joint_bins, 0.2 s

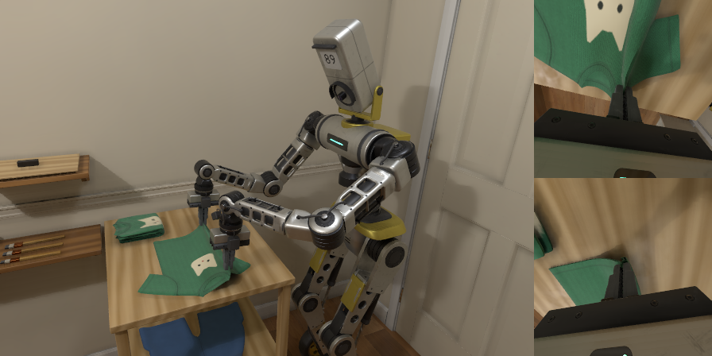R joints 32 10 -7 83 13 -110 95, 508 -249 840, 7 0 -100, -100 -2 -7, 3. L joints 62 15 -73 76 58 -89 -32, 500 52 840, 8 1 -100, -100 -2 -8, 4. Torso joints 431. Base. Camera 762 943 1488, -37 -86 -36, -92 39 2

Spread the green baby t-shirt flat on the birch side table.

129 128 129 131 128 127 128 3 130 129 129 130 128 126 129 0 128 128 128 128
